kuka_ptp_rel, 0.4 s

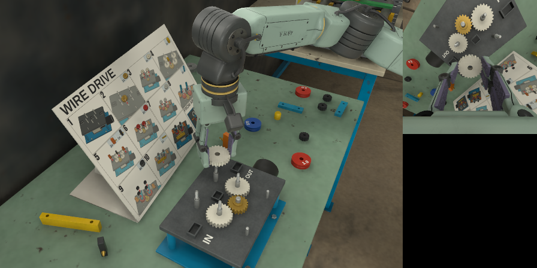R joints -7 109 -87 60 -75 102 -67, 709 395 989, 0 -1 -100, 69 73 0, 47. Torso joints 613. Base. Camera 484 856 1467, 38 -66 -65, -87 -49 0

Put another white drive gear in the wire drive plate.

PTP_REL {A1 -0.46, A2 -0.44, A3 -0.08, A4 -0.14, A5 -0.20, A6 -0.38, A7 -0.83}
GRIP(37.1)
